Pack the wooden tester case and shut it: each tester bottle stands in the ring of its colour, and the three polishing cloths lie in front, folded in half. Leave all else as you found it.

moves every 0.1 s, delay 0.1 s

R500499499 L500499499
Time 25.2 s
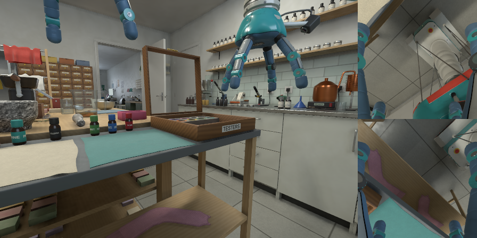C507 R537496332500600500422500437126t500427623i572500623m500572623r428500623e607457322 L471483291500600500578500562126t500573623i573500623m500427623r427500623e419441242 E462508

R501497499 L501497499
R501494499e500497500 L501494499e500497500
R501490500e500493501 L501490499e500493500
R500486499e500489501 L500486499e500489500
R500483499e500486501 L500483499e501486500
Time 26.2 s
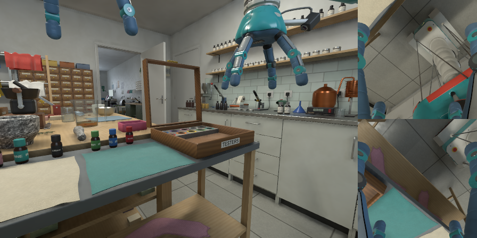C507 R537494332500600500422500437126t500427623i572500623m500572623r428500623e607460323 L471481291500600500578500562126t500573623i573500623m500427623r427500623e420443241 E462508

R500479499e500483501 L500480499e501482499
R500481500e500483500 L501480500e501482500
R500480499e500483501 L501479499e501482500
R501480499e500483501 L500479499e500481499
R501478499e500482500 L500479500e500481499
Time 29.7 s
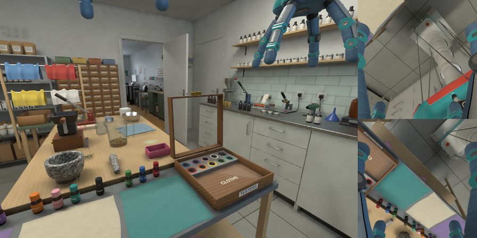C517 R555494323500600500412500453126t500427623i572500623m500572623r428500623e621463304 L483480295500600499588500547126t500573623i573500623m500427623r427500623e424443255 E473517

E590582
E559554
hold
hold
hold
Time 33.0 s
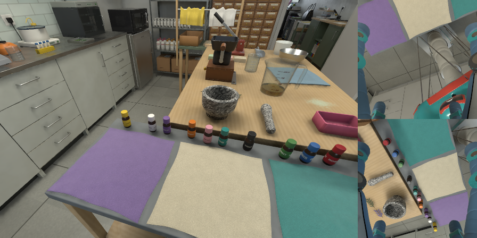C537 R587486296501600500401500489126t500427623i572500623m500572623r428500623e641455253 L509473297500600499599500511126t500573623i573500623m500427623r427500623e440434280 E494537

R500516498e500524503 L500516498e500520501
R501523502e501527502 L500524502e500524502
R501526501e501526500 L501526501e500525502
R500522498e501524501 L501522498e500523501
R500519497e500524501 L500519497e500522501
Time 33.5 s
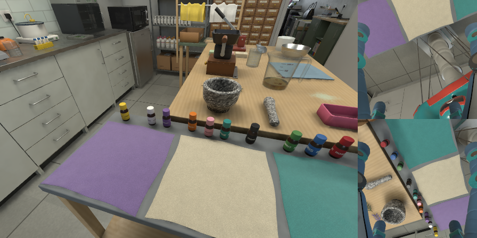C537 R587487296501600500401501489126t500427623i572500623m500572623r428500623e641457254 L509474297500600499599500511126t500573623i573500623m500427623r427500623e440436282 E494537

R500518498e500524502 L500518498e500521501
R500518500e500522502 L500518500e500520501
R500517500e500520501 L500517500e500519500
R500518499e500522501 L500518499e500521500
R500517498e500525503 L500517498e500521500
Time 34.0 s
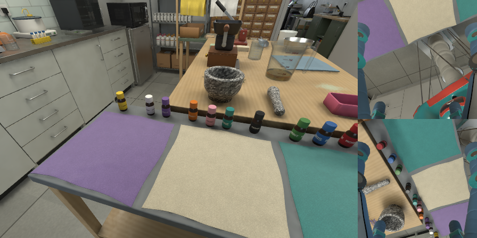C537 R587487296500600500401500489126t500427623i572500623m500572623r428500623e641459256 L509474297500600499599500511126t500573623i573500623m500427623r427500623e440437282 E494537

R500513499e499524504 L500513499e501519500
R500506500e499513503
R500500499e500505501
hold
hold
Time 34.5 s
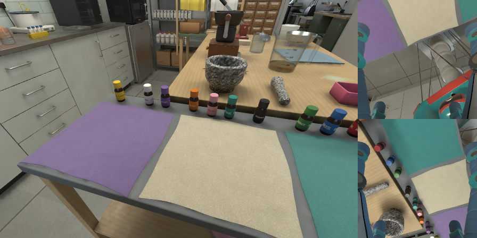C537 R587485296500600500401500489126t500427623i572500623m500572623r428500623e641460257 L509472297500600499599500511126t500573623i573500623m500427623r427500623e440436282 E494537

hold
R501502502500502500500t500502500i498500500m500498500r502500500 L495500499500498500500
R502505503500504500500t500511500i489500500m500489500r511500500e502497495 L488501499500495500500
R504509505500507500500t500512500i488500500m500488500r512500500e502493492 L480501498500491500500
R506512508500509500500t500510499i489500499m500489499r511500499e502497494 L473501497500488500500
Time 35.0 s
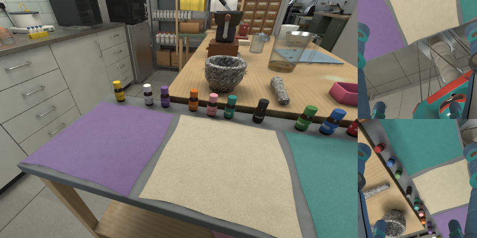C537 R587486297500600500400500492125t500431624i569500624m500569624r431500624e641459256 L507472297500600499599500514126t500573623i573500623m500427623r427500623e437436282 E494537

R507515510500511500500t500507499i490500499m500490499r510500499e502501496 L468501498500486500500
R507516511500512500500t500506500i489500500m500489500r511500500e502505498 L466502498500485500500
R508516511501513500500t500505500i488500500m500488500r512500500 L465502498500485500500
R508516510501513500500t500506500i488500500m500488500r512500500 L465502498500485500500
R508516510500512500500t500507500i488500500m500488500r512500500 L465501497500485500500
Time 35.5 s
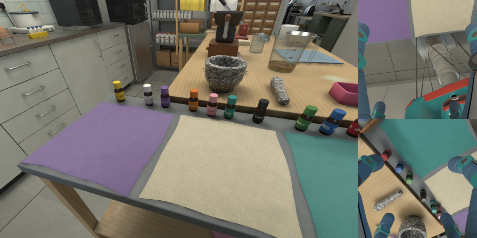C537 R592496303500600500401500515090t500445623i549500623m500549623r451500623e642460254 L488474296500600500591500542126t500573623i573500623m500427623r427500623e416436281 E494537

R508516510500512500500t500508500i488500500m500488500r512500500 L465501497500485501500
R508516511500512500500t500509500i488500500m500488500r512500500 L466501498500485501500
R508516510500512500500t500509500i495500500m500495500r505500500 L466502498500485500500
R508516510500513500500t500511500i495500500m500495500r505500500 L465502498500485500500
R508516510501513500500t500512500i497500500m500497500r503500500 L465502498500485500500
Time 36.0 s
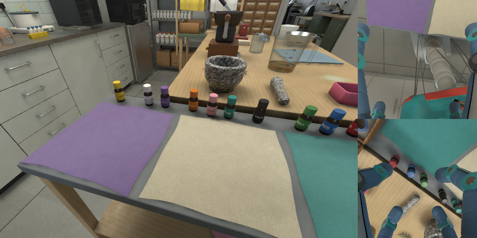C537 R596504309500600499406500535065t500457623i535500623m500535623r465500623e642463255 L471475295500600500577500564126t500573623i573500623m500427623r427500623e402437276 E494537

R508517511501512500500t500505499i488500497m500488497r512500497 L465502497500485500500
R508516510500512500500t500502500i498500500m500498500r502500500 L466503496499485500500
R508516511500512500500t500506499i493500498m500493498r507500498 L467505494499485501500
R508516511500512500500t500514497i485500495m500485495r515500495 L467508493500485501500
R507517510500512500500t500501500i501500500m500501500r499500500 L468509491500484500500
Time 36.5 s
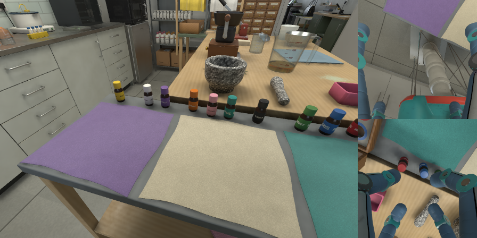C537 R600514315500600500417500556048t500467623i528500622m500528622r472500622e642468256 L452477294500600499556500583126t500573623i573500623m500427623r427500623e386439267 E494537

R507517509500513500500i508500502m500508502r492500502 L469511489500484500500
R507517508500513500500 L469512489500485500500e476503474
R507518508501512500500 L470512489500485500500
R505519507501512500500 L470512488500485501500
R504520505500512500500 L470513488500485501500
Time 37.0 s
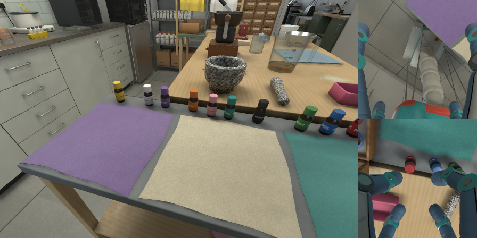C537 R604525320500600500433500574049t500468623i531500623m500531623r469500623e642473258 L435484289501600500529500596126t500573623i573500623m500427623r427500623e372442253 E494537

R504520504500512500500 L470512489500485500500
R503520503500510500500 L470512489500485500500
R503519503500506500500 L471511489500486500500
R502517502 L474510490500487500500
R501513501 L481507493500490500500
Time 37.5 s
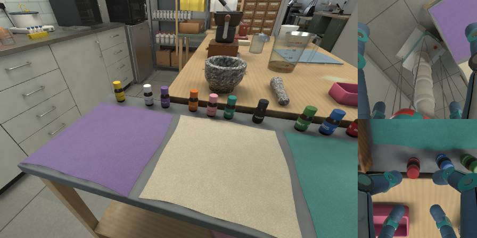C537 R606536323500600499448500585051t500468623i532500623m500532623r468500623e641479260 L418491283500600500502500600126t500573623i573500623m500427623r427500623e362445237 E494537

R501508500 L488504495500494501500
R501503500 L494502497500497501500
hold
hold
hold
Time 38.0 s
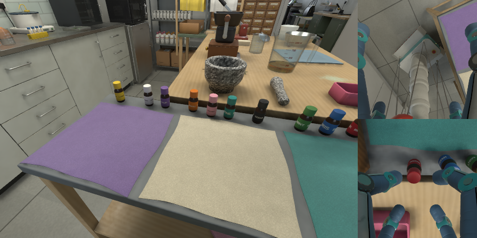C537 R606541323500600500448500585051t500468623i532500623m500532623r468500623e641481260 L412494281500600500491500600126t500573623i573500623m500427623r427500623e360446231 E494537

hold
hold
R500497499 L500497499
hold
hold
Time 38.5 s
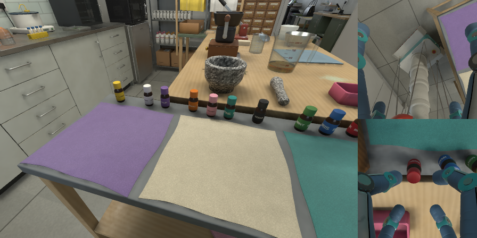C537 R606540323500600500448500585051t500468623i532500623m500532623r468500623e641481260 L412494281500600500491500600126t500573623i573500623m500427623r427500623e360446231 E494537

hold
E493498
E471493
E438485
E405477
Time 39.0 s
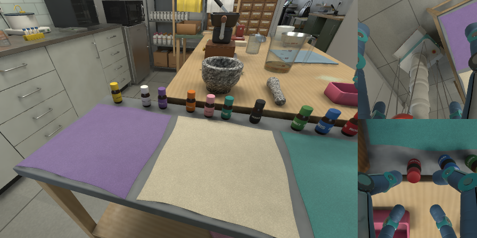C537 R603540327500600500445500583051t500468623i532500623m500532623r468500623e640481265 L410494278500600500487500599126t500573623i573500623m500427623r427500623e360446226 E492537

E379471
E367468
E369468
E386472
E416479
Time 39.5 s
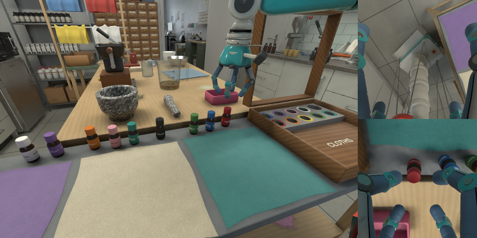C527 R518544369500600500405500531051t500468623i532500623m500532623r468500623e586484343 L399498210500600500428500569126t500573623i573500623m500427623r427500623e392450138 E454527

E451488
hold
hold
hold
hold
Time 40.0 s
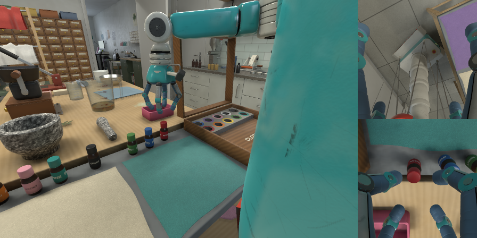C524 R485545370500600500400500508051t500468623i532500623m500532623r468500623e557486360 L405499188500600500414500551126t500573623i573500623m500427623r427500623e415451116 E440524

hold
hold
R501502501t500504500i496500500m500496500r504500500
R501506502
R501511502t500502500i496500499m500496499r504500499
R501515502t500510497i485500495m500485495r515500495
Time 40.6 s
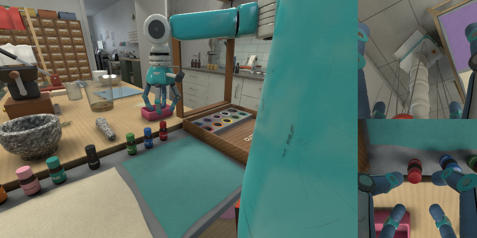C524 R485547370500600500400500508046t500471623i530500623m500530623r470500623e557486360 L405499188500600500414500551126t500573623i573500623m500427623r427500623e415451116 E440524

R501518502t500503500i495500499m500495499r505500499
R501519502t500509497i488500496m500488496r512500496
R501518501t500496502i507500503m500507503r493500503
R500517500
R500512500t500494502
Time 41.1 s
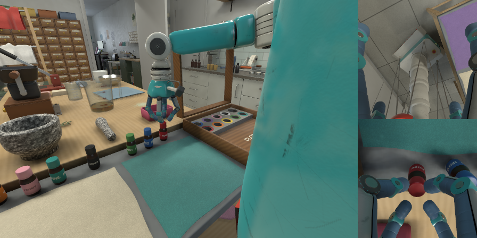C524 R486557371500600500400500508028t500478621i519500620m500519620r481500620e556491360 L405499188500600500414500551126t500573623i573500623m500427623r427500623e415451116 E440524

R501507499r496500501
R501503500
hold
hold
hold
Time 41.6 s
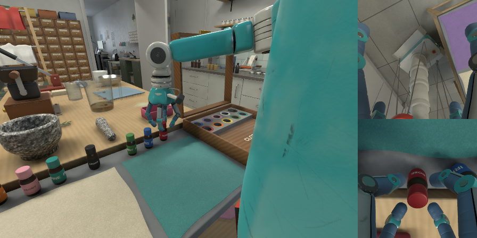C524 R486561371500600500400500508042t500472623i528500623m500528623r472500623e556494359 L405499188500600500414500551126t500573623i573500623m500427623r427500623e415451116 E440524

Rt500505500i495500500m500495500r505500500
hold
Rt500505500i494500500m500494500r505500500
Rt500505500i494500500m500494500r505500500
Rt500505500i494500500m500494500r505500500
Rt500505500i494500500m500494500r505500500
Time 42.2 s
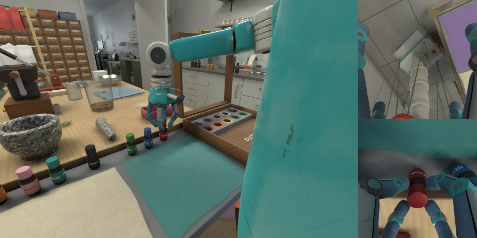C524 R486561371500600500400500508029t500479623i521500623m500521623r478500623e556493359 L405499188500600500414500551126t500573623i573500623m500427623r427500623e415451116 E440524

Rt500505500i494500500m500494500r506500500
Rt500505500i494500500m500494500r506500500
Rt500501500i494500500m500496500r506500500
R500499499t500503499i495500498m500495498r504500498
Rt500508496i487500493m500487493r512500494
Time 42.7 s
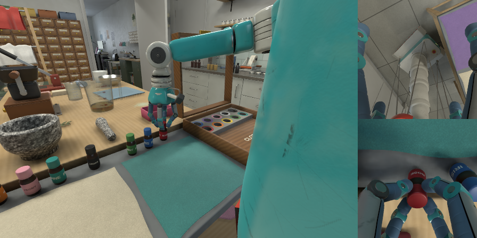C524 R486561371500600500400500508020t500483624i516500625m500516625r483500624e556493359 L405499188500600500414500551126t500573623i573500623m500427623r427500623e415451116 E440524

Rt500513493i481500488m500480488r518500489
Rt500514492i479500487m500479487r520500488
Ri480500488m500480488
hold
Rr519500489
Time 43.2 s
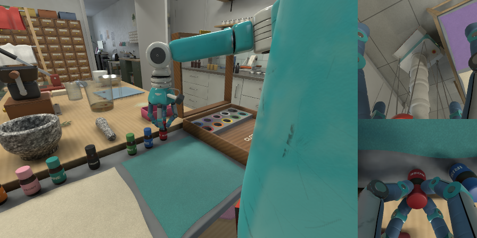C524 R486561371500600500400500508017t500485623i515500623m500515623r485500623e556494359 L405499188500600500414500551126t500573623i573500623m500427623r427500623e415451116 E440524

hold
hold
R501492500
R502485500
R504476499
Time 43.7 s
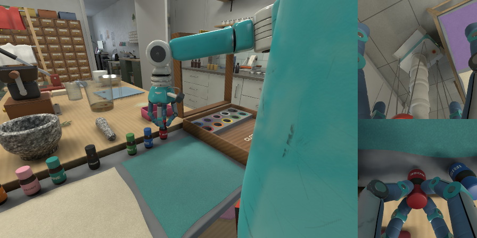C524 R486559371500600500400500508017t500485623i515500623m500515623r485500623e556493359 L405499188500600500414500551126t500573623i573500623m500427623r427500623e415451116 E440524

R508470497
R517468496
R526471495
R534477496
R537484500
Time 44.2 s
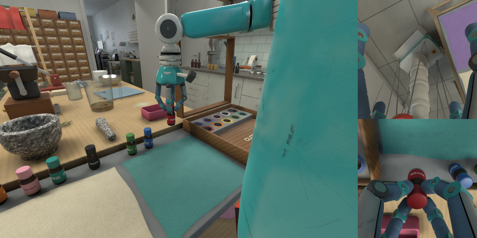C524 R494545370500600500400500508017t500485623i515500623m500515623r485500623e564482359 L405499188500600500414500551126t500573623i573500623m500427623r427500623e415451116 E440524

R538491505
R539495509
R540498511
R538502511
R532510509
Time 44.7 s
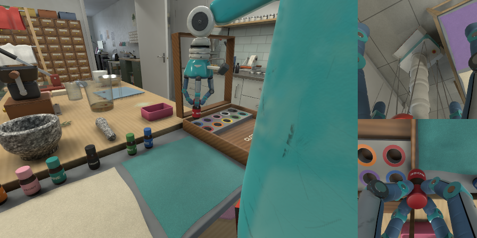C524 R515542374500600500400500508017t500485623i515500623m500515623r485500623e577460351 L405499188500600500414500551126t500573623i573500623m500427623r427500623e415451116 E440524

R525517508
R514518505
R505514501
R501507499
hold
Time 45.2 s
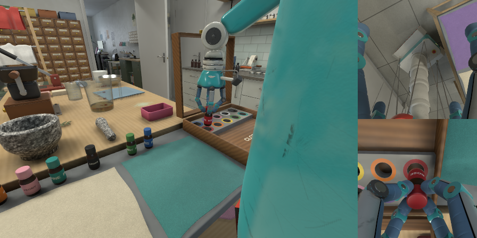C524 R524550376500600500400500508017t500485623i515500623m500515623r485500623e578456349 L405499188500600500414500551126t500573623i573500623m500427623r427500623e415451116 E440524

hold
R501499500
R501501501
R501503502
R501504501
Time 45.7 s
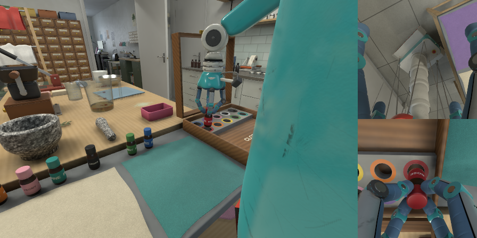C524 R524551377500600500400500508017t500485623i515500623m500515623r485500623e578457350 L405499188500600500414500551126t500573623i573500623m500427623r427500623e415451116 E440524

R501504500
R500505500
R500505500
R500504500
R500504499
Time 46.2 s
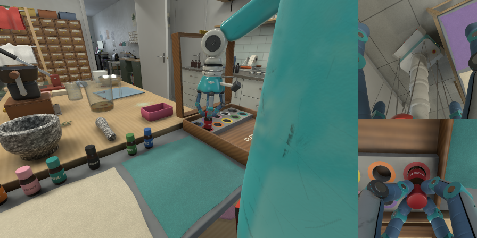C524 R524554377500600500400500508017t500485623i515500623m500515623r485500623e578460350 L405499188500600500414500551126t500573623i573500623m500427623r427500623e415451116 E440524

R500504499
R501504500
R501505500
R500505500
R500504500
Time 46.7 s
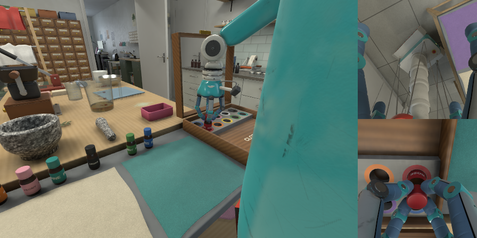C524 R524557377500600500400500508017t500485623i515500623m500515623r485500623e578462351 L405499188500600500414500551126t500573623i573500623m500427623r427500623e415451116 E440524

R500503499
R501503499
R501503500
R500499500i480499488m500481489r519499489
Ri480499488r519499489
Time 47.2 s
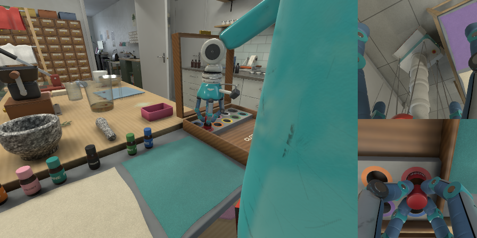C524 R524559377500600500400500508017t500485623i515500623m500515623r485500623e578464352 L405499188500600500414500551126t500573623i573500623m500427623r427500623e415451116 E440524

Ri480499488r519499489
Ri480499488r519499489
Ri480499488r519499489
R501499500i480499488r519499489
Rt500512494i481499490m500482490r518499490
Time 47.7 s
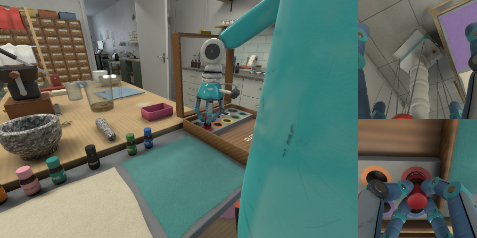C524 R524559377500600500400500508017t500485623i515500623m500515623r485500623e578464352 L405499188500600500414500551126t500573623i573500623m500427623r427500623e415451116 E440524

Rt500506498i491499496m500491496r509499496
Rt500499500i500500501m500500501r500500501
Rt500498500i501500500m500501500r499500500
Rt500497499i502500499m500503499r497500499
Rt500497499i503500499m500503499r497500499
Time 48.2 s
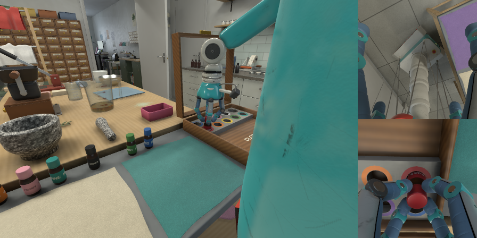C524 R524558377500600500400500508021t500482623i517500624m500517624r483500624e578464352 L405499188500600500414500551126t500573623i573500623m500427623r427500623e415451116 E440524

Rt500492500i510500499m500510499r491500499
Rt500492501i511500500m500511500r490500500
Rm500508500r492500500
Rt500497500
Rt500498500
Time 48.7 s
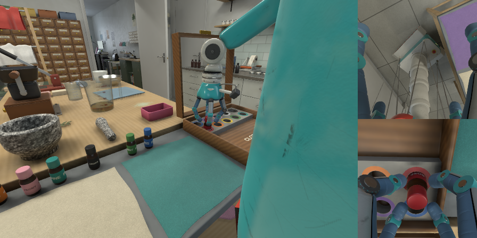C524 R524559377500600500400500508040t500474623i527500623m500527623r473500623e578464352 L405499188500600500414500551126t500573623i573500623m500427623r427500623e415451116 E440524

hold
hold
R500492500
R500484499
R497474498
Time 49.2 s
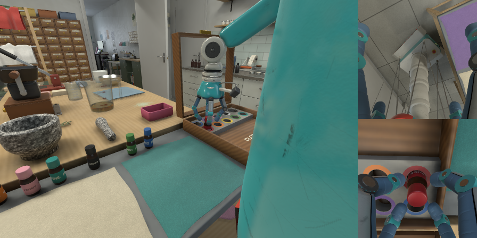C524 R524557377500600500400500508042t500472623i528500623m500527623r472500623e578463351 L405499188500600500414500551126t500573623i573500623m500427623r427500623e415451116 E440524

R492470496
R479478490
R466489484
R461496482
R460498482
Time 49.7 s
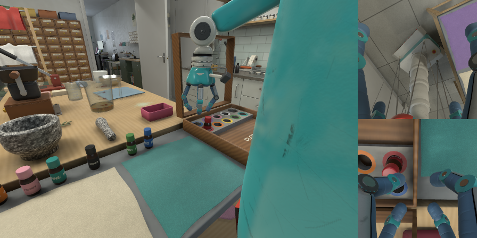C524 R513547372500600500400500508042t500472623i528500623m500527623r472500623e577462352 L405499188500600500414500551126t500573623i573500623m500427623r427500623e415451116 E440524

R459499482
R459501483
R458503485
R458504488
R460505490
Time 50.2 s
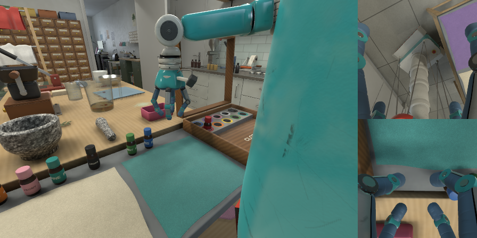C524 R488548362500600500400500508042t500472623i528500623m500527623r472500623e560487359 L405499188500600500414500551126t500573623i573500623m500427623r427500623e415451116 E440524

R464505491
R473503493
R483501495
R492500497
hold
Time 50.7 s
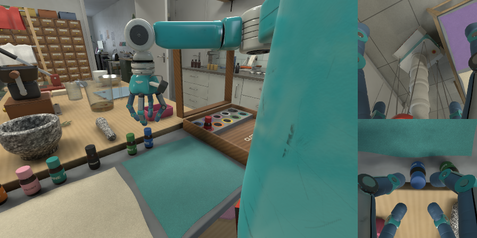C524 R475550359501600500400501508042t500472623i528500623m500527623r472500623e548494360 L405499188500600500414500551126t500573623i573500623m500427623r427500623e415451116 E440524

hold
hold
R501502500
R501506501
R501511501
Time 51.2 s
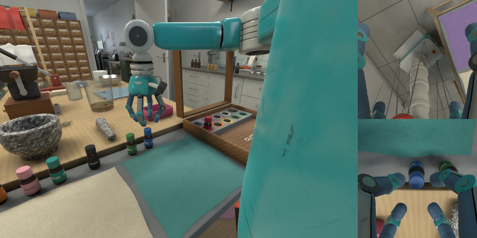C524 R475551359500600500400500508042t500472623i528500623m500527623r472500623e548495360 L405499188500600500414500551126t500573623i573500623m500427623r427500623e415451116 E440524

R500514501
R501516500
R501516500
R500512500
R500508500
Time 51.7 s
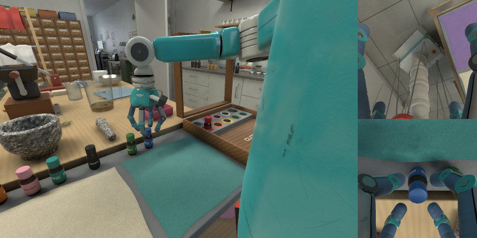C524 R475559360500600500400501508042t500472623i528500623m500527623r472500623e547499359 L405499188500600500414500551126t500573623i573500623m500427623r427500623e415451116 E440524

hold
R501500499
Rt500504500i496500500m500496500r503500500
Rt500505500i495500500m500495500r504500500
Rt500505500i495500500
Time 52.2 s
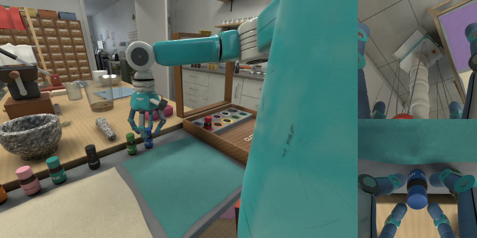C524 R475561359500600500400500508039t500474623i527500623m500526623r473500623e547500359 L405499188500600500414500551126t500573623i573500623m500427623r427500623e415451116 E440524

Rt500505500i495500500m500495500r504500500
Rt500505500i495500500m500495500r504500500
Rt500505500i495500500m500495500r504500500
Rt500505500i494500500m500495500r504500500
Rt500505500i494500500m500495500r504500500
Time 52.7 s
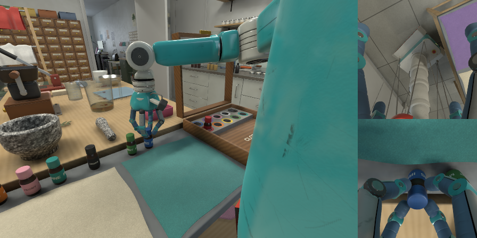C524 R475561359500600500400500508024t500482623i520500623m500519623r479500623e547500359 L405499188500600500414500551126t500573623i573500623m500427623r427500623e415451116 E440524

Rt500505500i494500500m500495500r504500500
Rt500500499i494500500m500499500r504500501
Rt500500499i499500499m500500499r504500500
Rt500502499i497500499m500497499r501500500
Rt500508497i490500495m500490496r508500496
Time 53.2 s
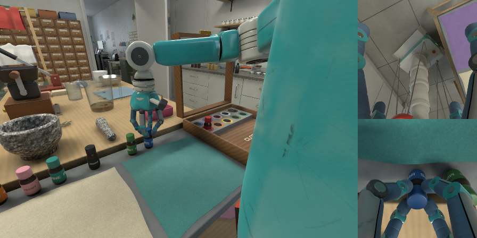C524 R475561359500600500400500508021t500484623i516500624m500518624r483500624e547500359 L405499188500600500414500551126t500573623i573500623m500427623r427500623e415451116 E440524

Rt500512495i484500492m500484493r513500493
Ri483500492m500484492r514500493
Ri484500492
hold
hold
R501491500
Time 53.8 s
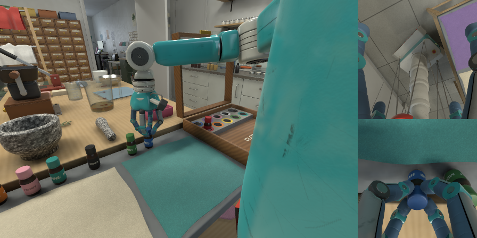C524 R475561359500600500400500508017t500486623i514500624m500516623r484500623e547500359 L405499188500600500414500551126t500573623i573500623m500427623r427500623e415451116 E440524

R501482500
R500470500
R502462500
R511460503
R521463506
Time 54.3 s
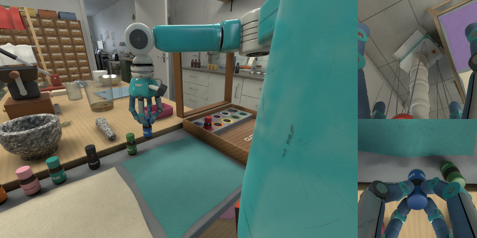C524 R476548360500600500400500508017t500486623i514500624m500516623r484500623e550492360 L405499188500600500414500551126t500573623i573500623m500427623r427500623e415451116 E440524

R534476510
R544489512
R548496513e543463490
R547497515
R544497520
